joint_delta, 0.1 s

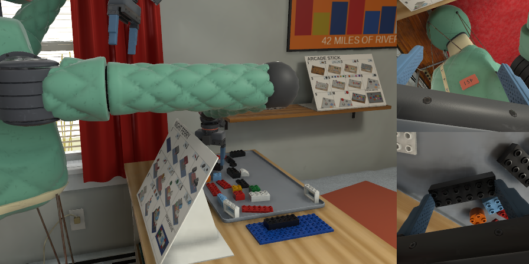R joints 90 25 -106 101 -94 73 44, 749 32 857, 0 0 -100, 54 -84 0, 88. L joints 143 22 -98 127 149 -65 42, 364 -91 1310, -21 -15 -97, -72 -65 26, 110. Torso joints 674. Base. Camera -42 -1020 1336, 55 79 -27, 82 -58 -2

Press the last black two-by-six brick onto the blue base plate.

R509520504517506507480490 L500499500500500500500500
